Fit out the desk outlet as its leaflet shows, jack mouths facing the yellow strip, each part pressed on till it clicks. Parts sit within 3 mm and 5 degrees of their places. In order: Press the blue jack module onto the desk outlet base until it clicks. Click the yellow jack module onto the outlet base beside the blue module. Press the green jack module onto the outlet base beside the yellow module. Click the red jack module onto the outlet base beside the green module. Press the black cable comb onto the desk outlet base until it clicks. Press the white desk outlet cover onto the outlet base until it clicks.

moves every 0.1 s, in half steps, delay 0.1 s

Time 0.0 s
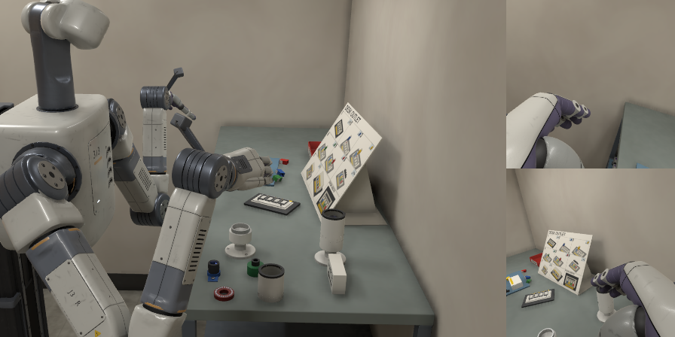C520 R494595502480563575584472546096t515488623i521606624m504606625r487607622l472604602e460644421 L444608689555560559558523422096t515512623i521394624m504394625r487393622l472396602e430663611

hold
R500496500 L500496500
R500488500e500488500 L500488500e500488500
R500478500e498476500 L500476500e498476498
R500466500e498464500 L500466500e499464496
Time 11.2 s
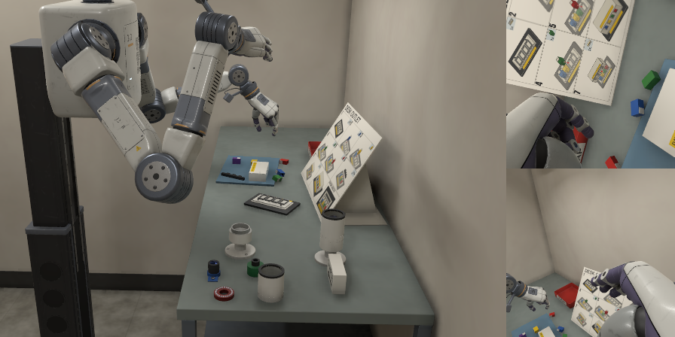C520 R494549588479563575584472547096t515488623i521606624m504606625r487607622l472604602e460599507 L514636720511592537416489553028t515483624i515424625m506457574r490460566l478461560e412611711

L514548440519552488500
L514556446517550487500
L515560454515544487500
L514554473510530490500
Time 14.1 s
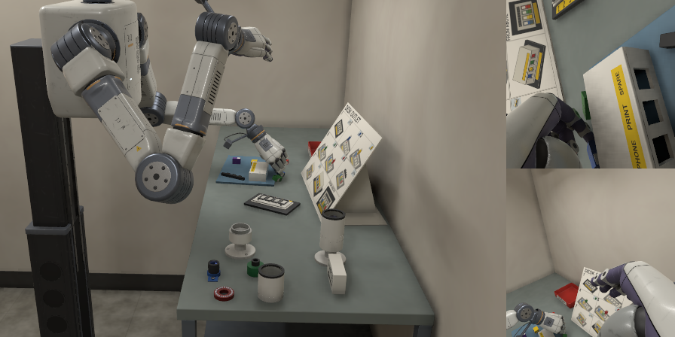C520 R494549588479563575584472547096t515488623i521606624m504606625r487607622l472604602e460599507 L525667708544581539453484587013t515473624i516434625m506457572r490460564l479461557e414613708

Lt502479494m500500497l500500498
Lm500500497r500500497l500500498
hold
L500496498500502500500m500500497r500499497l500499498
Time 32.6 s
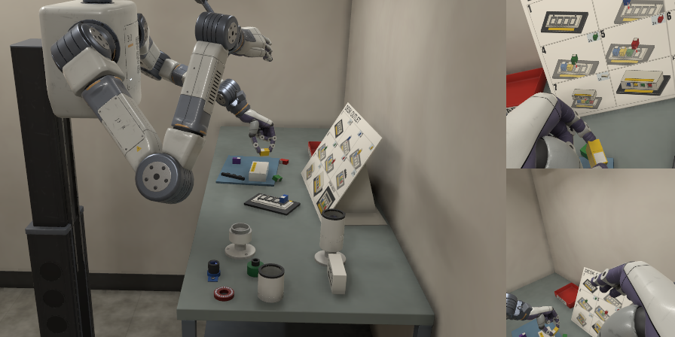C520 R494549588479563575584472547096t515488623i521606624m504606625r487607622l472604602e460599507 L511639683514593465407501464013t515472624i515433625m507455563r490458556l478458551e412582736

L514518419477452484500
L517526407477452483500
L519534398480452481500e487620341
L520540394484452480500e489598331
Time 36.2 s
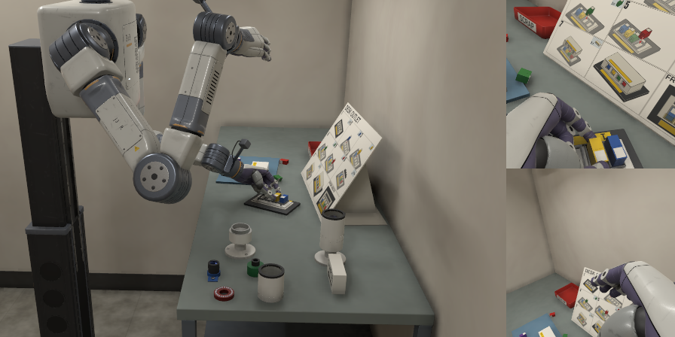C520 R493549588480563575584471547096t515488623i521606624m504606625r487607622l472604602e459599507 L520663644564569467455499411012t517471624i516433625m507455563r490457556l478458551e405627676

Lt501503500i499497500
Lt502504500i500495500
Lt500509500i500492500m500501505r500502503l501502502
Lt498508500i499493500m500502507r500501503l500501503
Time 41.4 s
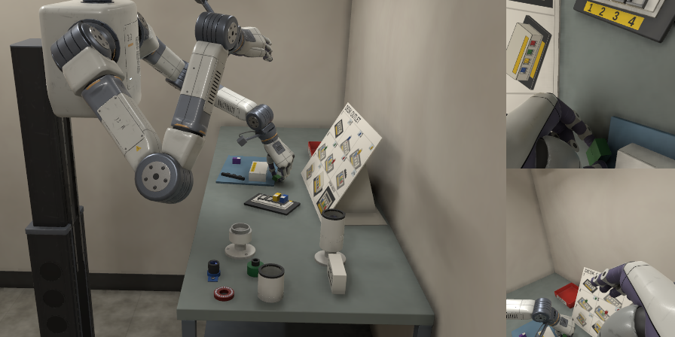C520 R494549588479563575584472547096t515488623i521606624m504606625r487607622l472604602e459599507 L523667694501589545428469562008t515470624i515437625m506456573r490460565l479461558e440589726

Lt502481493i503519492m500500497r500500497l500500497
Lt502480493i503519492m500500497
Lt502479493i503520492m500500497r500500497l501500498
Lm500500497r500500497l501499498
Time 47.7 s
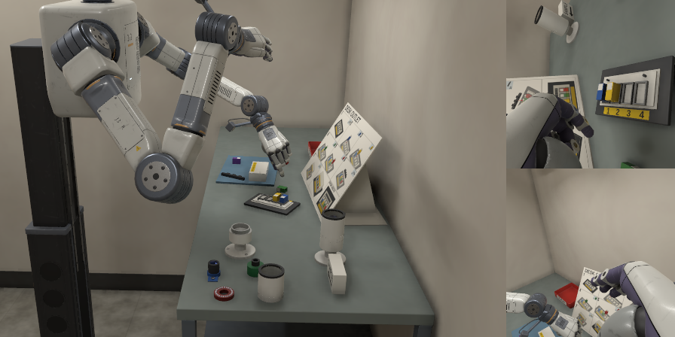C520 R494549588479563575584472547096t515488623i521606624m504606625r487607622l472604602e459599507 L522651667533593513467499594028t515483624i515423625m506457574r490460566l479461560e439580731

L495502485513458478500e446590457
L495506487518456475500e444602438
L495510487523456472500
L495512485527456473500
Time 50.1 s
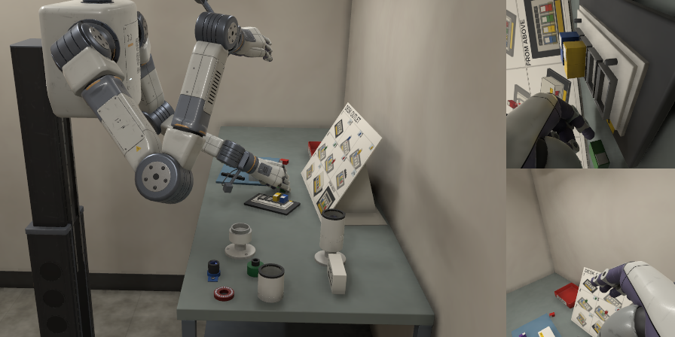C520 R494549588479563575584472547096t515488623i521606624m504606625r487607622l472604602e460599507 L525669671538564566414500550022t515479624i515426625m506457574r490460566l479461560e421618699

Lt500497499i500503500m500500499r500499500l500499500
Lt501490498i501509499m500500497r500499498l500499498
Lt501487497i501513497m500500497r500500497l501500497
Lm500500497l501500497
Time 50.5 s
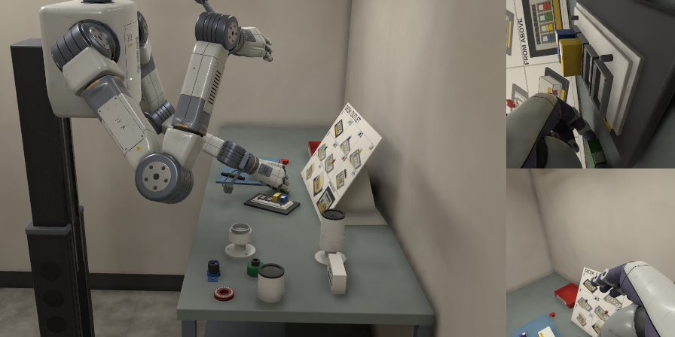C520 R494549588479563575584472547096t515488623i521606624m504606625r487607622l472604602e460599507 L525669671538564566414500550015t515474623i516431625m506457573r490459565l479460559e422618700

Lt501486497i501514497m500500497r500500497l501500498
Lt501485496i502514496m500500497r500500497l500500498
Lt501484496i502515496m500500497l500500498
Lt501483496i502516496m500500497r500500497l500500498
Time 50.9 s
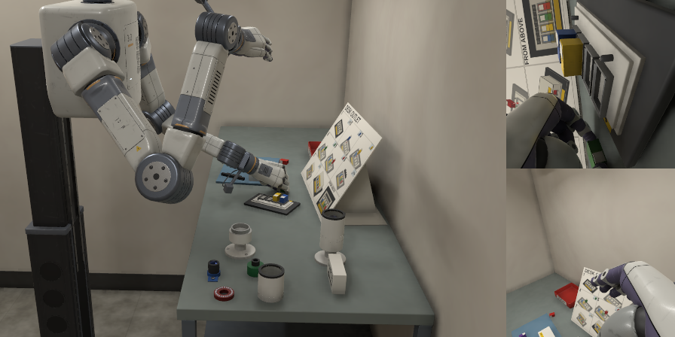C520 R494549588479563575584472547096t515488623i521606624m504606625r487607622l472604602e460599507 L525669671538564566414500550013t515472624i516433625m506456569r490459561l479460555e422618700

L500496500498500500500i502517495m500500497l500499498
L498476498493492503500t502483495m500500497r500499497l500499498
L491456496486484507500t502482495i502518495m500499498l500499498
L476448490475474511500i502519494m500499498
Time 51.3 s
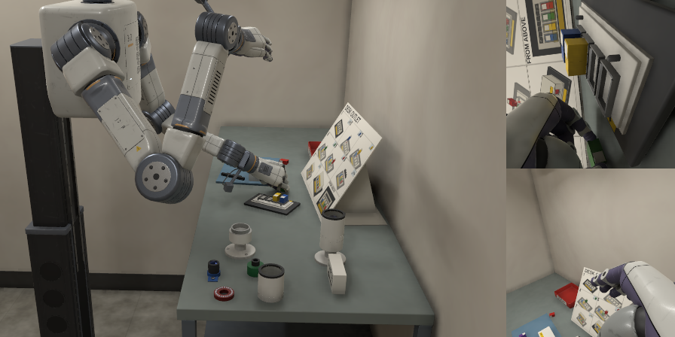C520 R494549588479563575584472547096t515488623i521606624m504606625r487607622l472604602e460599507 L525667671537566566413500548012t515472624i516432625m506456565r490459558l479460553e422617700

L458450486467466511500t502482494r499499499l500499499
L447456482463460510500t502480494i503520494m500499499
L443464481463460510500t502479493i503521493r499499499
L441468480462460506500r500499499
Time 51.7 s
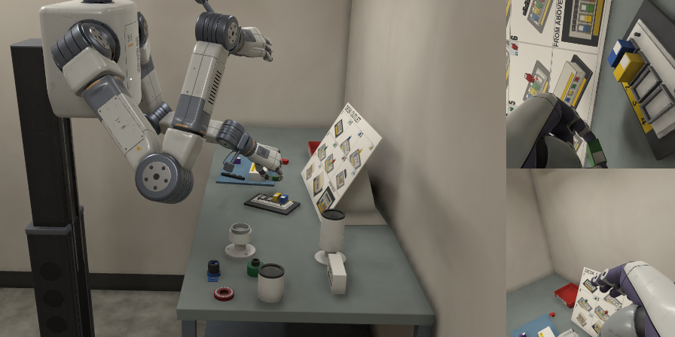C520 R494549588479563575584472547096t515488623i521606624m504606625r487607622l472604602e460599507 L517657668517582555404502527013t515472624i515433625m506455563r490458557l478459551e418619698

L443470481460460503500i503521493
L449472482461460501500
L456474484462460497500e462512469
L465480484463460494500
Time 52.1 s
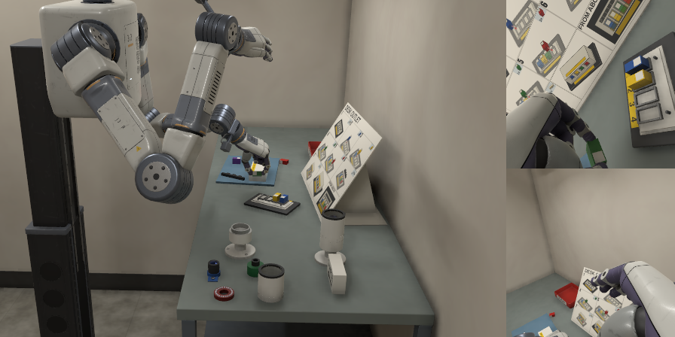C520 R494549588479563575584472547096t515488623i521606624m504606625r487607622l472604602e460599507 L504651664502595532400502498013t515472624i515433625m506455563r490457556l478458551e410622691

L473484484461460491500
L486488482461460489500
L494492482464460486500
L504496482465460482500e471506456
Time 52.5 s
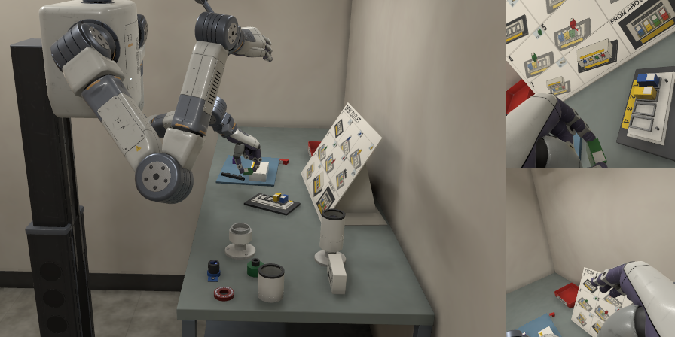C520 R494549588479563575584472547096t515488623i521606624m504606625r487607622l472604602e460599507 L498648659502600503405503468013t515472624i515433625m506455563r490457556l478458551e401625683

L514498483466460480500e482502480
L525502481468462476500e495500497
L533506481471462475500e500500500
L537510480471460473500e503502495
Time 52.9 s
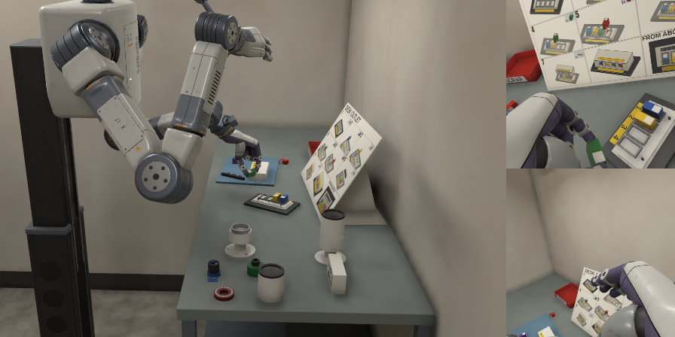C520 R493549588479563575584472547096t515488623i521606624m504606625r487607622l472604602e460599507 L501647654519596481419504441013t515472624i515433625m506455563r490457556l478458551e397626677

L540512478472460469500e507502489
L540518478475460468500e505504485
L538524478478462468500e510504482
L529530482485474476500e512502492
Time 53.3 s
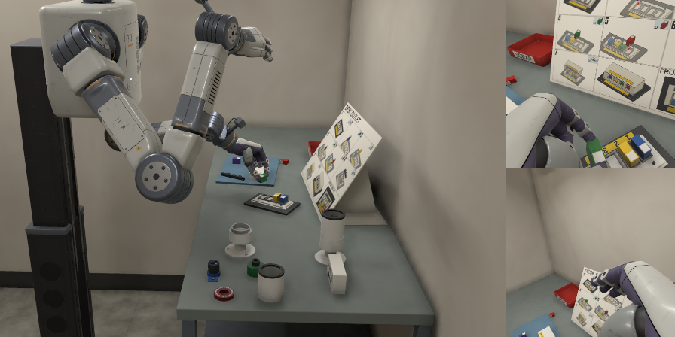C520 R494549588479563575584472547096t515488623i521606624m504606625r487607622l472604602e460599507 L510649650545585472440505420013t515472624i515432625m506455563r490457556l478458551e398626675

L517532489491486486500t501480493e511500507
L507522497495494493500e508500510
Le503500505
hold
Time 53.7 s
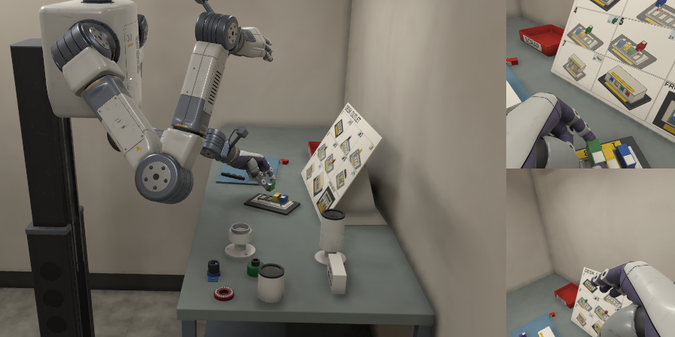C520 R494549588479563575584472547096t515488623i521606624m504606625r487607622l472604602e460599507 L515655647558576472452505412013t515472624i515433625m506455563r490457556l478458551e400626675

hold
L498516500500498500500e505498513
L500532502500498498500e511496525
L500534502e508498520
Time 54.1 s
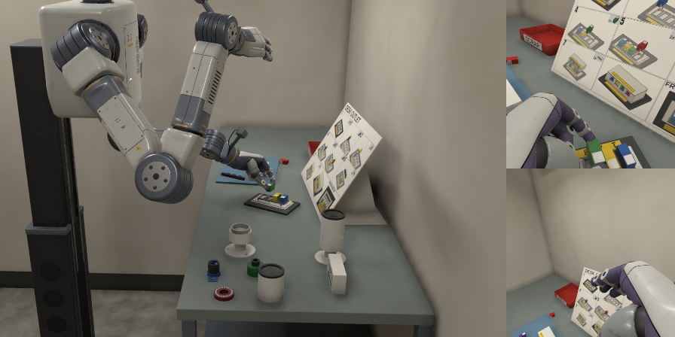C520 R493549588479563575584472547096t515488623i521606624m504606625r487607622l472604602e460599507 L515656647559576472453505412013t514472624i515433625m506455563r490457556l478458551e401626676

L500526502
L500518500
L500514500
hold
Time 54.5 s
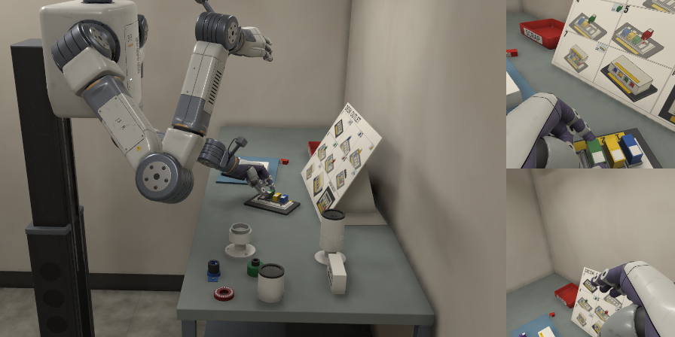C520 R494549588479563575584472547096t515488623i521606624m504606625r487607622l472604602e460599507 L515662647560576473453505412013t514472624i515433625m506455563r490457556l478458551e402626678

L500504500
hold
hold
L500506500t501475491i504525491
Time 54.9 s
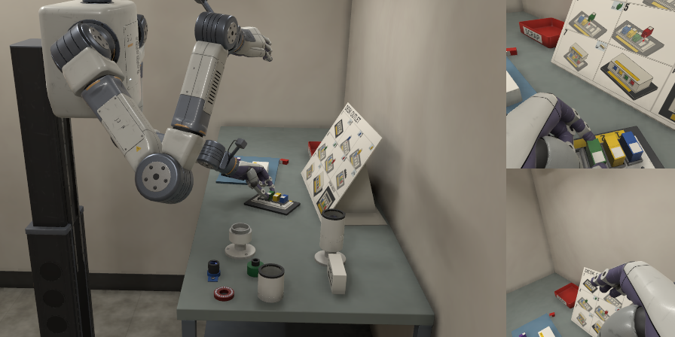C520 R493549588479563575584472547096t515488623i521606624m504606625r487607622l472604602e460599507 L515663647560575473453505412013t515472624i515433625m506455563r490457556l478458551e402626678

L500508500t503463483i507537482
L500516500t503462482i507538481
L502524500t504461481i508540480
L502530500
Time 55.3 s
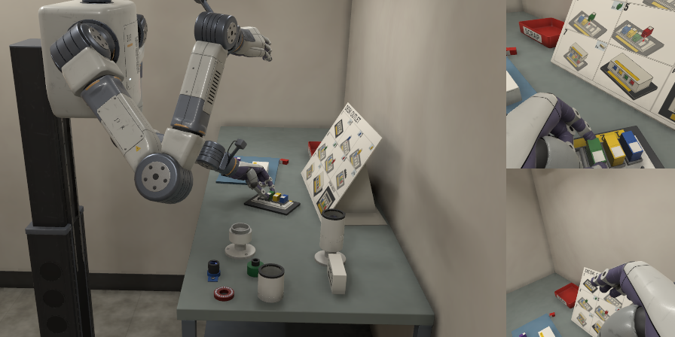C520 R493549588479563575584471547096t515488623i521606624m504606625r487607622l472604602e460599507 L515663647560575473453506412012t515471623i516433625m506455563r490457556l478458551e402626678

L504536501t504461481i506539480
L504536501
hold
hold
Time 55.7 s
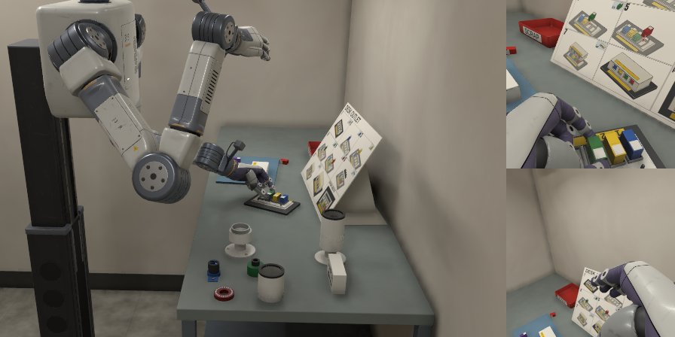C520 R492549588480563575584471547096t515488623i521606624m504606625r487607622l472604602e460599507 L515664647561574472453506412011t518469623i517431625m506455563r490457556l478458551e402626678

hold
L504516501t502465484i505538483
L502502502t501475491i503528490
L504502501t500491498i501510498
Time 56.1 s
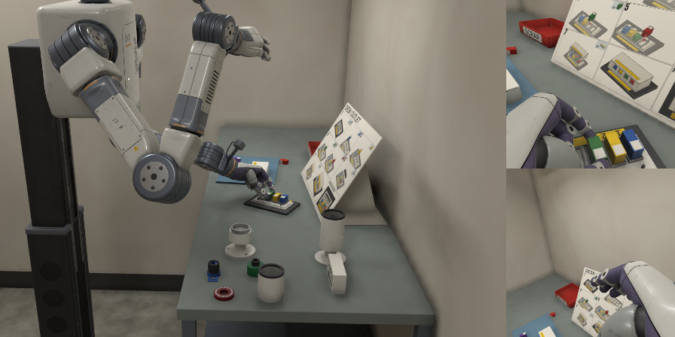C520 R493549588480563575584471547096t515488623i521606624m504606625r487607622l472604602e460599507 L515663647561575473453506412011t518469623i516431625m506455563r490457556l478458551e401626678

Lt501500500i500499500
Lt501502499i500496500
L502504500t501503499i500495500
Lt499510500i499493500m500501505r500500503l500502504
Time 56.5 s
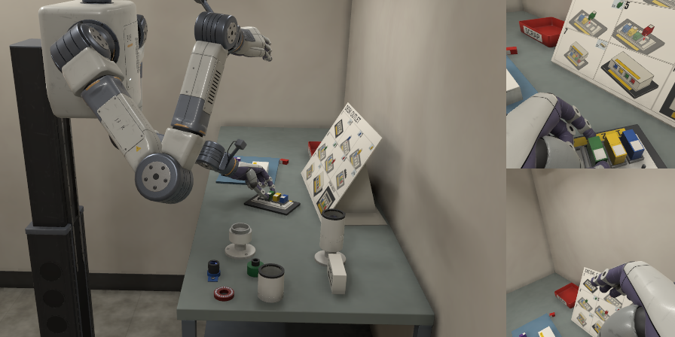C520 R493549588479563575584471547096t515488623i521606624m504606625r487607622l472604602e460599507 L515663647560576473453505412016t518472623i517429625m506455563r490457556l478458551e401626678

Lt498511501m500502507r500501504l500501503
Lt498507501i499499500m500502507r500502507l501502506
L498496500t498502501m500500506r500501504
L498486500m500500505r500500504l500500503e503498507
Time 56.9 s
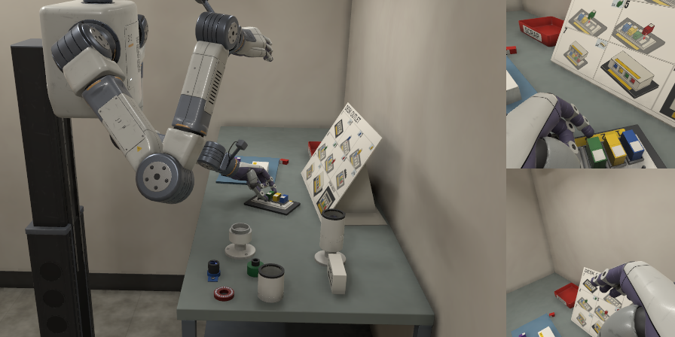C520 R494549588479563575584472547096t515488623i521606624m504606625r487607622l472604602e460599507 L515664647559576473453505412027t516482624i516424625m506457570r490459561l478460556e401626678

L500478500t499494500i499504500r500501504l500500503e505498507
L502474500t499488500i499511500m500500502e503498505
L500476500500500502500e503500503
L500484500502500509500t500490500i501511500
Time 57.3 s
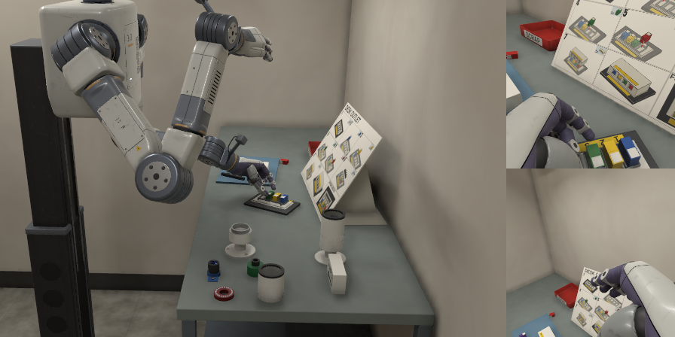C520 R494549588479563575584472547096t515488623i521606624m504606625r487607622l472604602e460599507 L515659647559576473453505412016t515474624i515431625m506457574r490460566l478461559e402626679

L502494498505500515500t500499500i500502500
L505498497508500520500t501493498i501508498m500500499r500499498l500500499
L504500499509500523500t500497500i500504500m500500501r500499500l501500500
L504500499509502523500i500503501
